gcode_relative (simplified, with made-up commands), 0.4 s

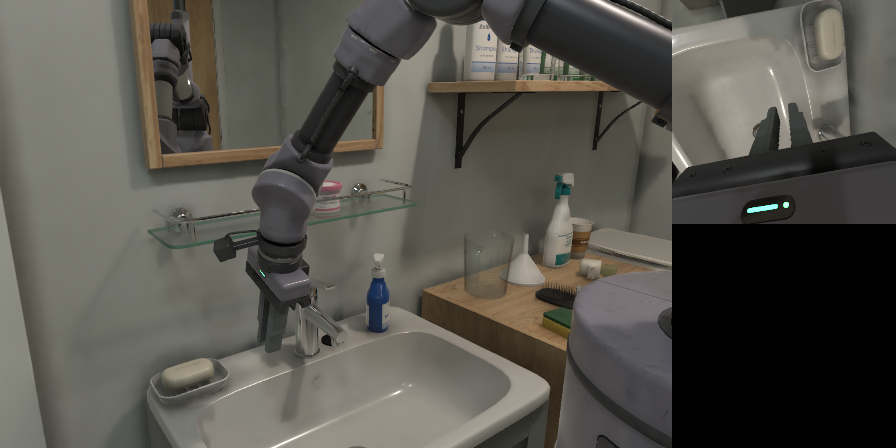R 257 -529 129, 0 -29 -96, -1 -96 29, 15. Camera 584 116 500, -56 -79 -25, -81 58 -1

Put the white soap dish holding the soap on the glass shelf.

G91 G1 X63.1 Y-46.9 Z-44.1 A-1.3 B0.0 C0.1 S12.3
